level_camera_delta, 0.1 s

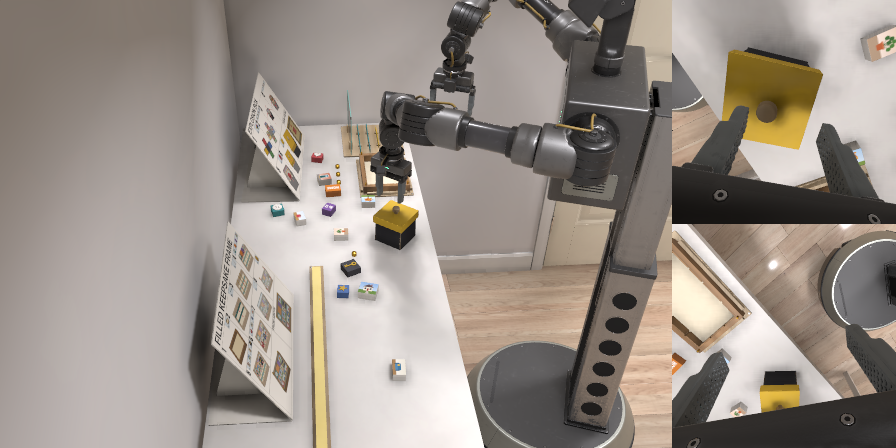R 326 1008 1899, 1 100 0, 92 -1 -40, 102. L 131 1165 1679, 0 100 -1, -81 0 58, 60. Base. Camera 1321, -1 60 80, 100 2 0

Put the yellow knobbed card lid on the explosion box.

R500500500 L455473505500500500500 B500500500
